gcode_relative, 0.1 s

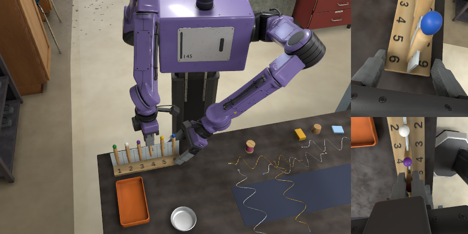R 433 -209 120, 1 -1 -100, -96 -28 0, 12. L 415 -117 27, 12 -68 -72, -98 -18 1, 79. Base. Camera 1120 -153 999, -67 3 -74, 5 100 0

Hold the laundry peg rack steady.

T1 G91 G1 X0.1 Y0.0 Z-2.5 A0.0 B0.0 C0.0 S0.0
T2 G91 G1 X0.0 Y0.0 Z0.0 A0.0 B0.0 C0.0 S69.3
